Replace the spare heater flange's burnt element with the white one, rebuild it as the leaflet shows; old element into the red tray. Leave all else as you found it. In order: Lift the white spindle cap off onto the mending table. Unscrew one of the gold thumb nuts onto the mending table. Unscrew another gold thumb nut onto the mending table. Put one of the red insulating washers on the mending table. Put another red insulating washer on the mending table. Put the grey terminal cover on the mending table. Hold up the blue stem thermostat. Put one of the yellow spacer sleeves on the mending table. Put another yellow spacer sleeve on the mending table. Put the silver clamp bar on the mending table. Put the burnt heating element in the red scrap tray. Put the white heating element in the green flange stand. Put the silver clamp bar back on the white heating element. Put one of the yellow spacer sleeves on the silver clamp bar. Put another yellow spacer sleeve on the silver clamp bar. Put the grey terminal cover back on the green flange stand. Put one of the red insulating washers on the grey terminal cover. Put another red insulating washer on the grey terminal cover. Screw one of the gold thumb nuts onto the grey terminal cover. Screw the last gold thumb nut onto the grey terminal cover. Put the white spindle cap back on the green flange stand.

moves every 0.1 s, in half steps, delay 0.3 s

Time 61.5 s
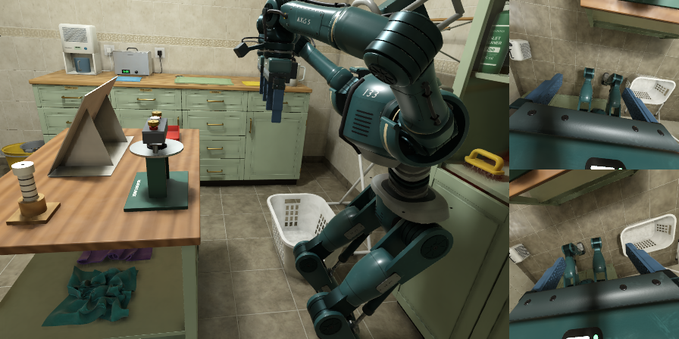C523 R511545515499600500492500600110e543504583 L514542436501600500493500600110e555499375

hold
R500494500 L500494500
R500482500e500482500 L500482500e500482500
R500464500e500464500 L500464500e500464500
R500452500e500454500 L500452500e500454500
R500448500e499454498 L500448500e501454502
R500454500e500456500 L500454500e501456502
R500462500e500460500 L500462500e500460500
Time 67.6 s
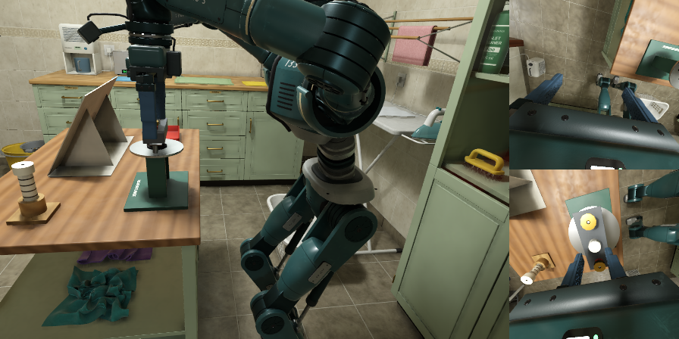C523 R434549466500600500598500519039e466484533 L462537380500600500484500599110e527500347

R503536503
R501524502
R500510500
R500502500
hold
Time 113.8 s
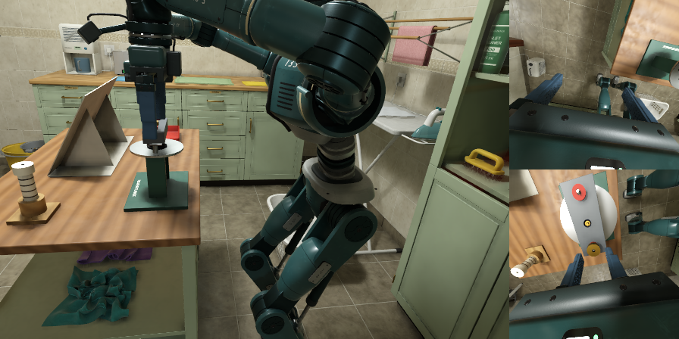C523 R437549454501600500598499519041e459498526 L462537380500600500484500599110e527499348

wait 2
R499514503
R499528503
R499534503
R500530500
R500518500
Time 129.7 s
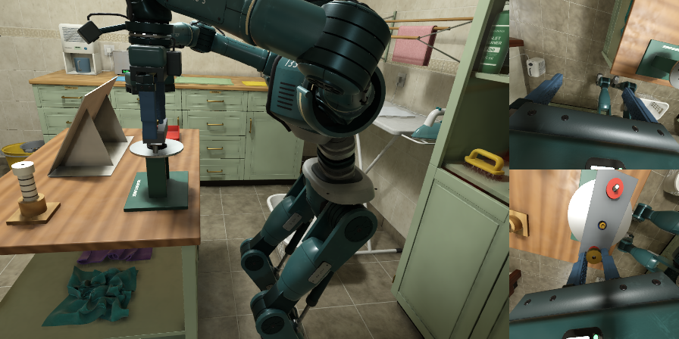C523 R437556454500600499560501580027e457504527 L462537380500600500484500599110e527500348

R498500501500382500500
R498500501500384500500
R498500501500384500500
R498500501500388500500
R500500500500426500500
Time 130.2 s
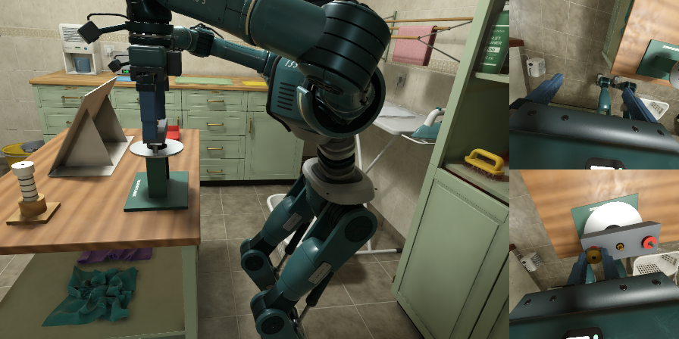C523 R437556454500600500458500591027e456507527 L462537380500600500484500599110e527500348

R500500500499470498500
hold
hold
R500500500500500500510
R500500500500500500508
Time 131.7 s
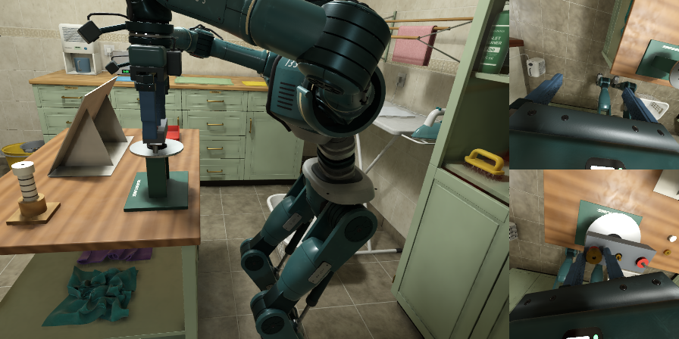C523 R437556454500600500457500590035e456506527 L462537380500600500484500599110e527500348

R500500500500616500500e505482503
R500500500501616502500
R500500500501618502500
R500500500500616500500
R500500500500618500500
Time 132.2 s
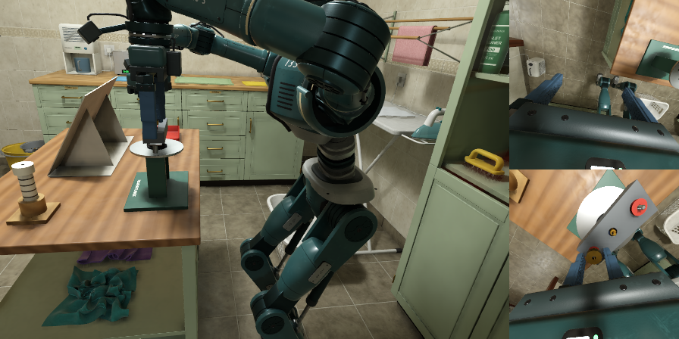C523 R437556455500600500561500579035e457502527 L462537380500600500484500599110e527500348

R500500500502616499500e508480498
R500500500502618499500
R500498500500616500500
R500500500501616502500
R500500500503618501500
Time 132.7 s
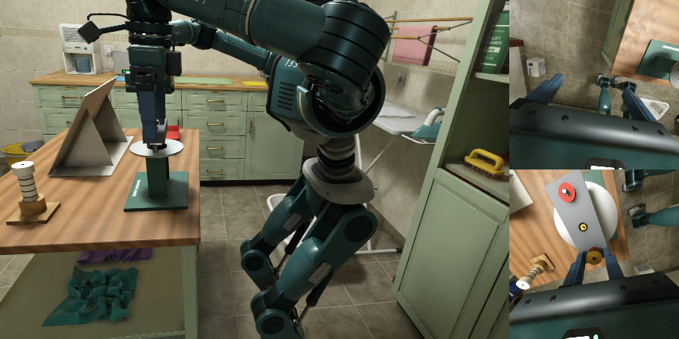C523 R437556455500600500599500483035e459498526 L462537380500600500484500599110e527500347

R502500499500618500500e510474493
R500500500500616500500
R500500500500616500500
R500500500502616499500
R500500500502616499500
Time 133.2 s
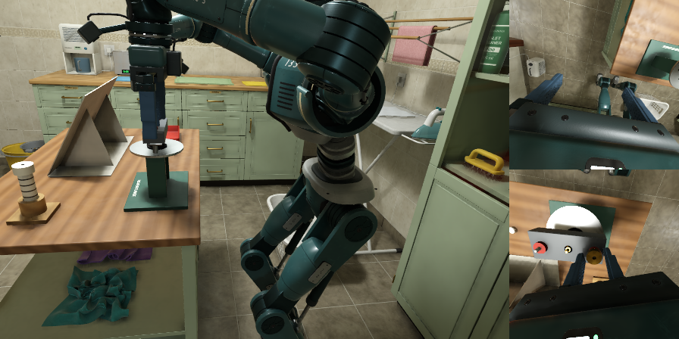C523 R437556454500600500530500405035e461492525 L462537380500600500484500599110e527499347

R500500500501616502500
R500498500503616501500
R500498500502616499500e519472486
R500500500500616500500
R500500500500616500500
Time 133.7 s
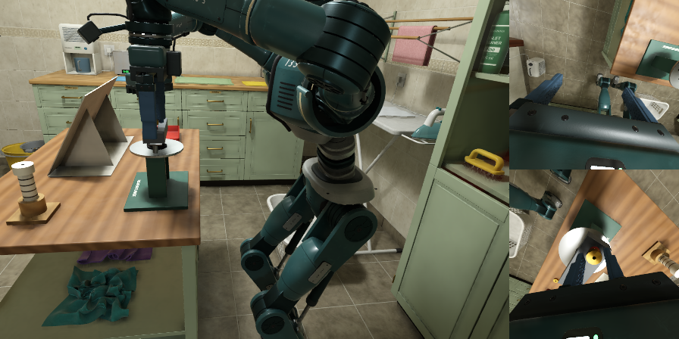C523 R437556454500600500429500429035e464486523 L462537380500600500484500599110e527499347

R500500500500612500465
R500500500500574500500e516480484
hold
R500500500500504500500
R500500500500494500500
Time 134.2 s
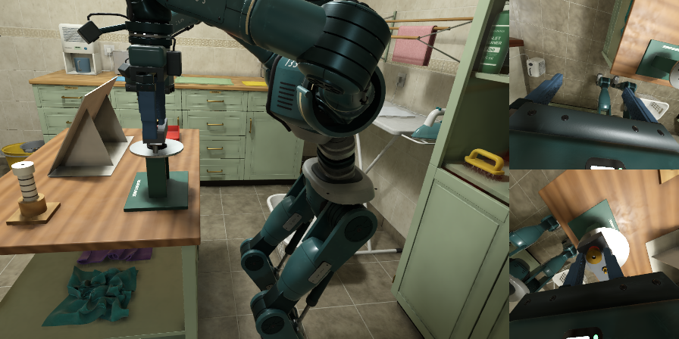C523 R437556454500600500403500525027e469480519 L462537380500600500484500599110e527500347

R500500500500456500500
R500500500500410500500
R500500500500388500500
R500500500500384500500
R500500500499384498500
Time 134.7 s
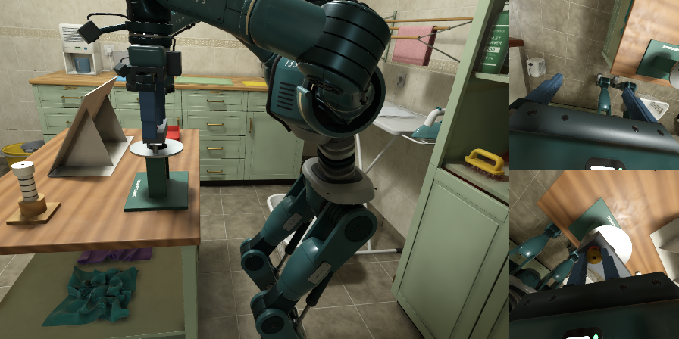C523 R437556454500600500400500508026e468482520 L462537380500600500484500599110e527500347

R500500500499384498500
R500500500497384499500
R500500500497384499500
R501500502500382500500e490518507
R501500502498384501500
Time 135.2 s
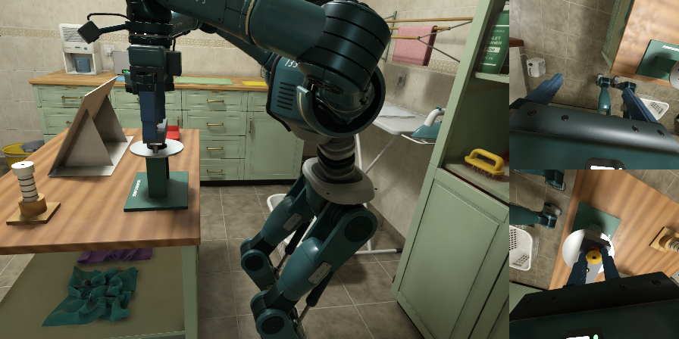C523 R437556454500600500446500416026e463489524 L462537380500600500484500599110e527500347

R501500502497384499500
R501500502499382498500
R501500502499382498500
R501500502497384499500
R501500502499382498500e495514504
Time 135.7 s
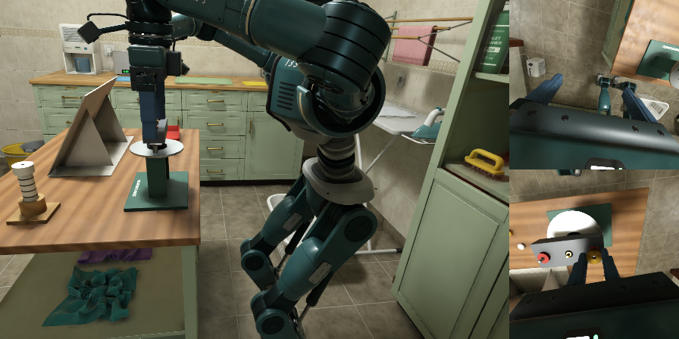C523 R436555454500600500551500414026e460495526 L462537380500600500484500599110e527499347

R501500502499384498500
R501500502499384498500
R501500502499384498500
R501500502499386498500
R501500502499384498500
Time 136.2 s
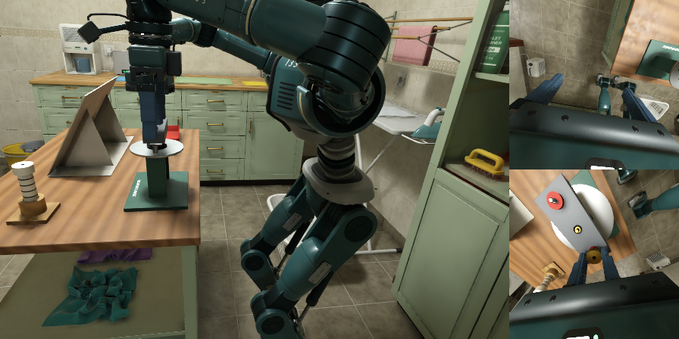C523 R437555454499600500600501506026e458500527 L462537380500600500484500599110e527499347

R501500502499384498500
R501500502500384500500e498508501
R499500503500384500500
R499500503500382500500
R500500500499382498500
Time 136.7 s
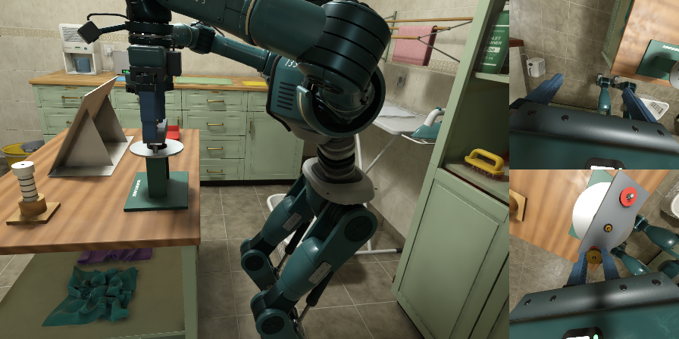C523 R437555454500600500542500591026e457504527 L462537380500600500484500599110e527500347

R500500500499384498500
R500500500498382501500
R500500500497388499500
R500500500499426498500
R500500500500472500500
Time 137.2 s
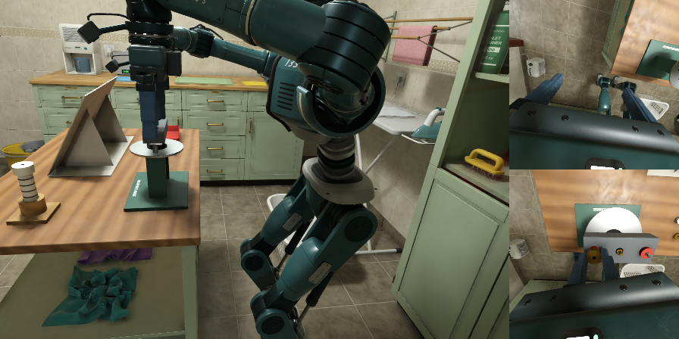C523 R437555454500600500439500579026e456508527 L462537380500600500484500599110e527500348

hold
hold
R500500500500500500510
R500500500500500500509
hold
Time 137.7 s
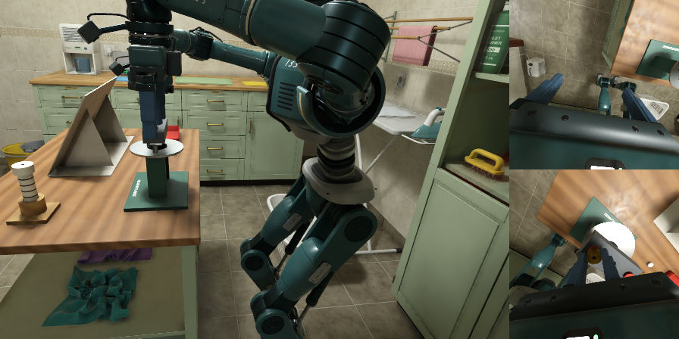C523 R437555454500600500411500546026e456509527 L462537380500600500484500599110e527500348

hold
R500500500500522500500e503490501
R500500500500568500500
R500498500500602500500
R500500500500614500500
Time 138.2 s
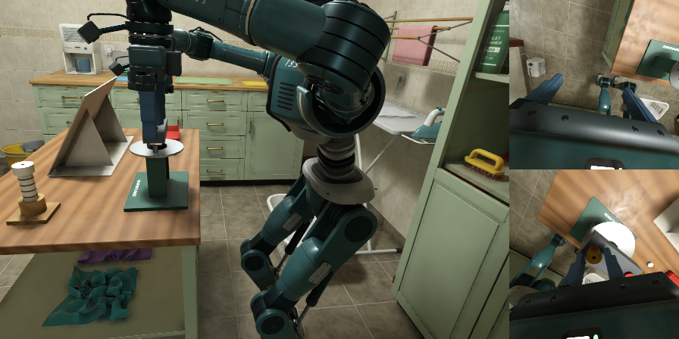C523 R437555454500600500412500548035e456508527 L462537380500600500484500599110e527500348

R500500500500616500500
R500500500500616500500
R500500500502616499500
R500500500502616499500e505480496
R500500500501616502500
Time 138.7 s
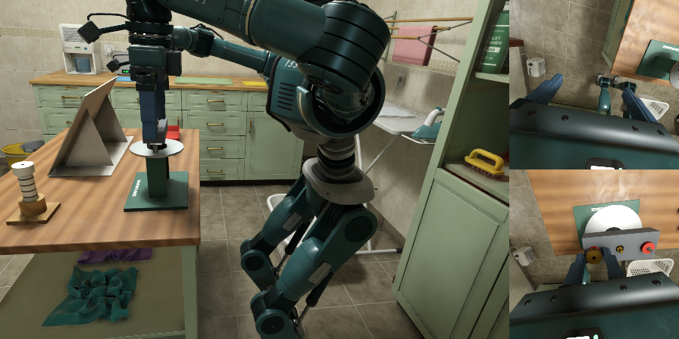C523 R437555454500600500489500599035e456506527 L462537380500600500484500599110e527500348

R500500500501616502500
R500500500500616500500
R500500500500616500500
R500500500500618500500
R500500500500618500500e508478498
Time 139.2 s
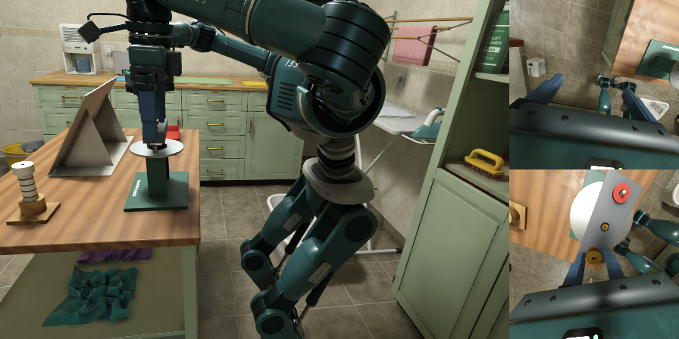C523 R437555454500600500583500556035e458501527 L462537380500600500484500599110e527500348

R500500500502616499500
R500500500502616499500
R500500500501616502500
R500500500501618502500
R502498499502618499500
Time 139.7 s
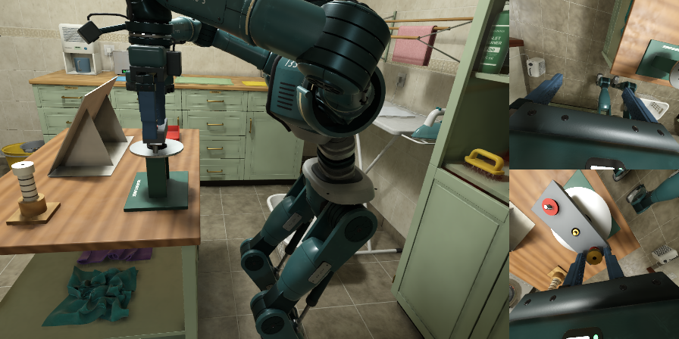C523 R437555454500600500588500452035e459497526 L462537380500600500484500599110e527500348

R500500500502618499500e512474492
R500500500501616502500
R500500500501616502500
R500500500500616500500
R500500500500618500500
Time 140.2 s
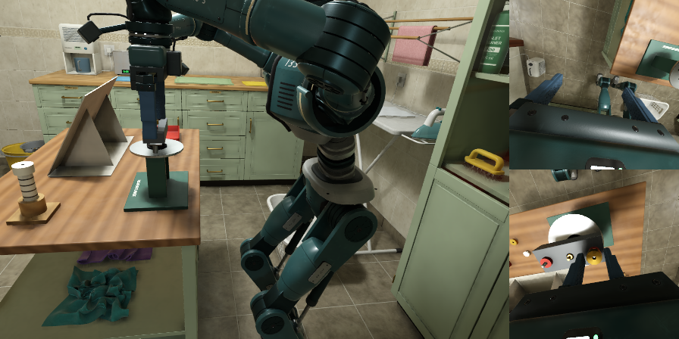C523 R437555455500600500498500400035e462490525 L462537380500600500484500599110e527499347

R500500500502616499500
R500498500502616499500
R500498500500618500500e522470483
R500500500500616500500
R500500500502592499465
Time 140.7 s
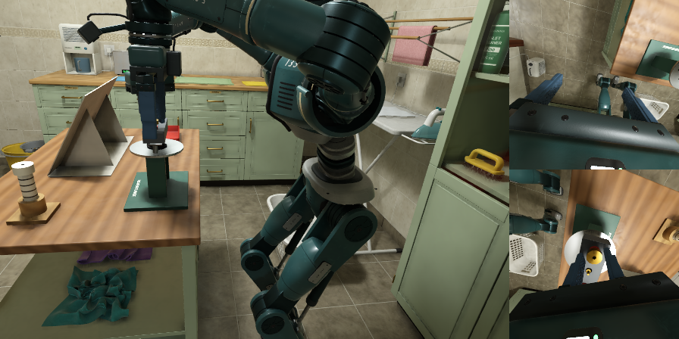C523 R437555454500600500411500455035e466484522 L462537380500600500484500599110e527499347

R500500500500548500500
R498500501500516500500
R500500500500502500500
R500500500500476500500
R500500500500430500500
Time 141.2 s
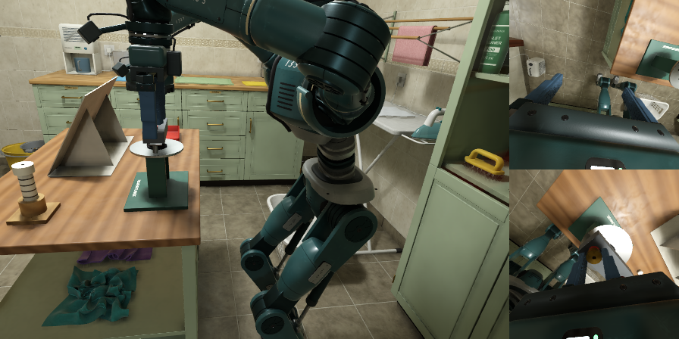C523 R437555454500600500405500530027e469480519 L462537380500600500484500599110e527500348

R500500500500398500500
R500500500498386501500
R500500500497382499500
R500500500499384498500
R500500500500384500500e488518510
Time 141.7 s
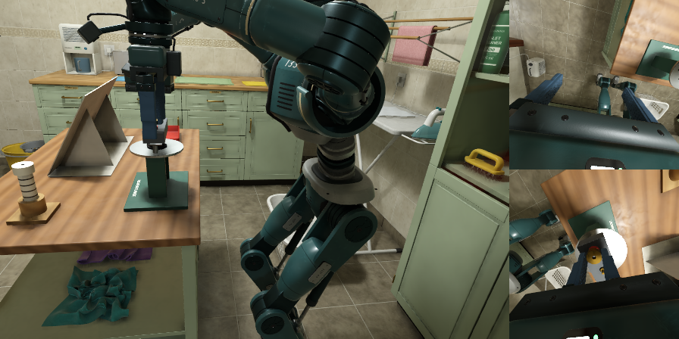C523 R437555454500600500403500476027e466484522 L462537380500600500484500599110e527500348

R500500500497384499500
R500500500499384498500
R501500502500382500500
R501500502498382501500
R501500502499382498500
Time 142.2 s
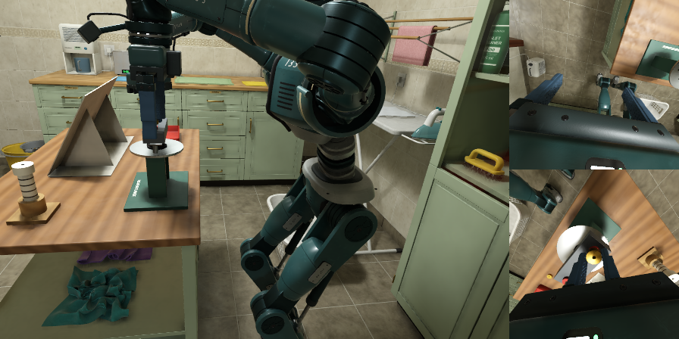C523 R436555454500600500476500403027e462490524 L462537380500600500484500599110e527500347

R501500502499382498500
R501500502497384499500e494516506
R501500502497384499500
R501500502499384498500
R501500502499384498500
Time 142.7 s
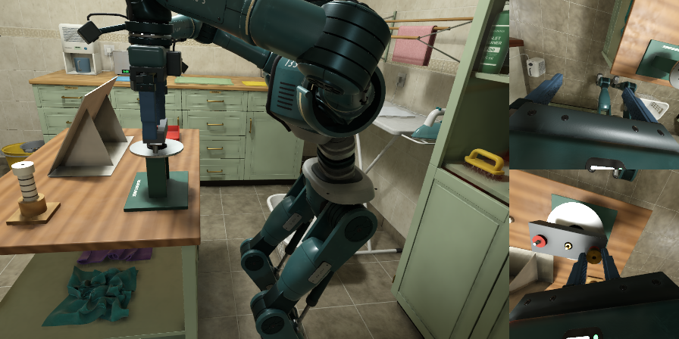C523 R437555454499600500576501435027e459496526 L462537380500600500484500599110e527500347

R501500502499384498500
R501500502499382498500
R501500502499382498500e496510499
R501500502499384498500
R501500502499384498500
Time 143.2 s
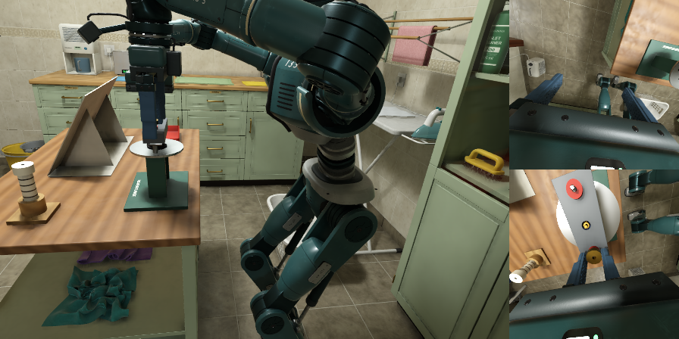C523 R437555454499600500593501537027e458502527 L462537380500600500484500599110e527500348

R499500503501384497500
R499500503499384498500
R500500500500384500500
R500500500500384500500
R500500500500382500500
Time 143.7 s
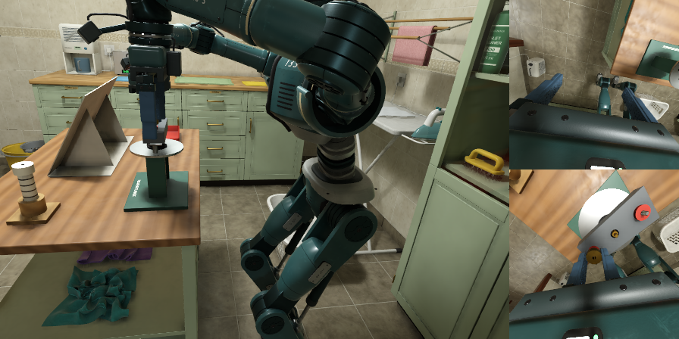C523 R437555454500600500510500599027e456506527 L462537380500600500484500599110e527500348

R500500500500384500500e499502498
R500498500500406500500
R500492500500452500500
R500490500
R500492500500498500500
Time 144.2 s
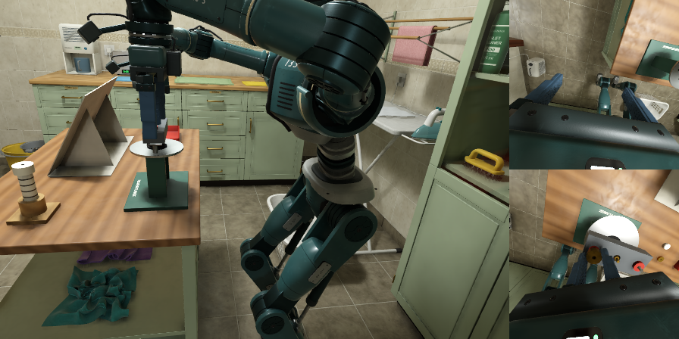C523 R437555455500600500418500557027e456508527 L462537380500600500484500599110e527500348

hold
hold
R500484500
R499470504500504500500
R494466521500512500500
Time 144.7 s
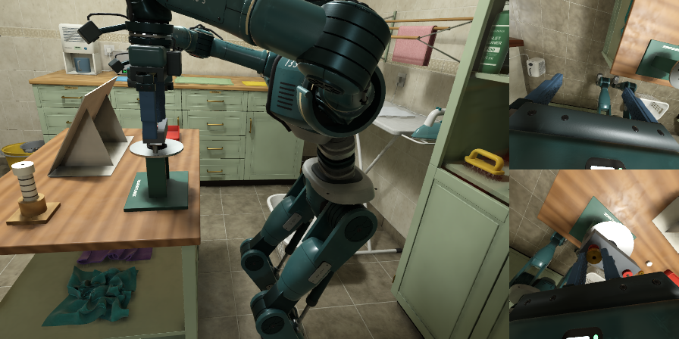C523 R437554455500600500411500546027e456507527 L462537380500600500484500599110e527500347

R485470545500522500500
R474486571500534500500
R469502592500546500500
R467518601500554500500
R468528603502562499500
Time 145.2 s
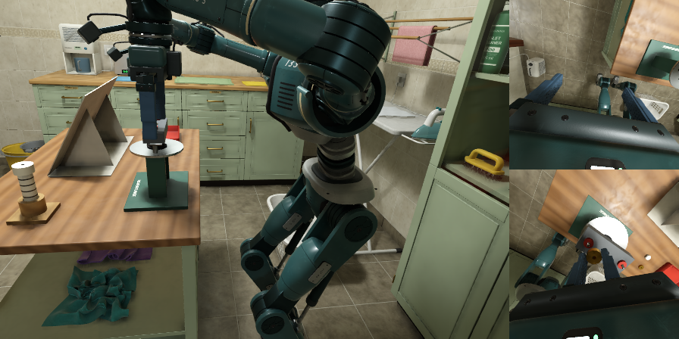C523 R434547461500600500417500556027e457504534 L462537380500600500484500599110e527500347

R467534599502568499500
R468538596500570500500
R470544596500574500500
R469546594502576499500e524516562
R469550592502578499500e524516555
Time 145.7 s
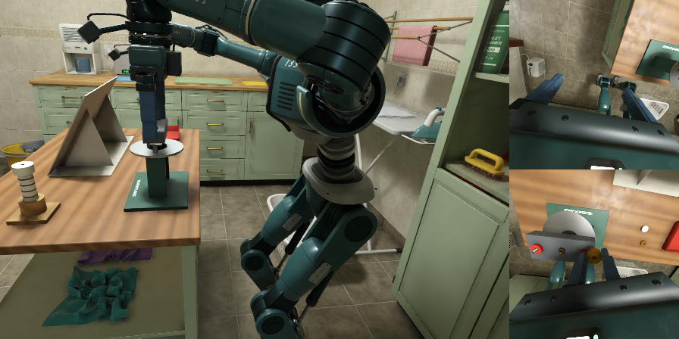C523 R425553488500600500461500592027e460509556 L462537380500600500484500599110e527500347

R470554589501578502500e522520550
R471560587500578500500
R471562587500578500500
R472566583503576501500
R474572577503574501500
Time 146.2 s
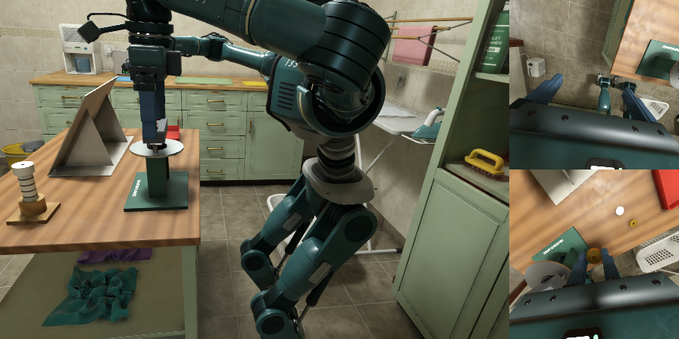C523 R417567513500600500531500595027e466515571 L462537380500600500484500599110e527500347

R477578572500568500500
R478584568500564500500
R480590557501558502500
R485594545503550501500
R492588528501538502500
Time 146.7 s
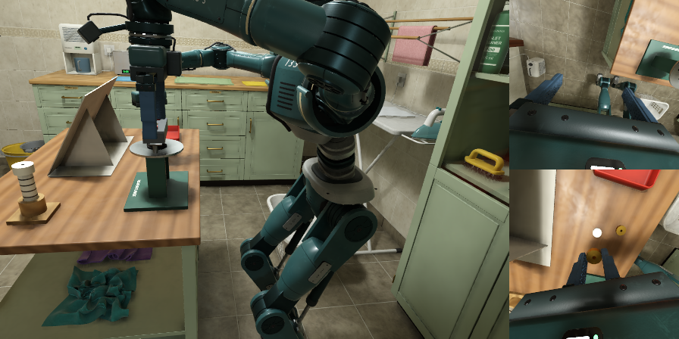C523 R409586534501600500584500554027e470524578 L462537380500600500484500599110e527500347

R496576514500526500500e498526492
R499550504500514500500e495514491
R500528500500504500514
R500512500
hold
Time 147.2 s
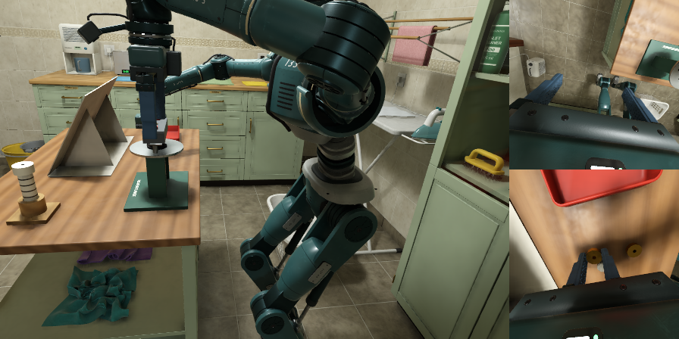C523 R406609543500600500598500519027e469532577 L462537380500600500484500599110e527500348

hold
hold
hold
R500484500500500500494
R499466498
R503442489
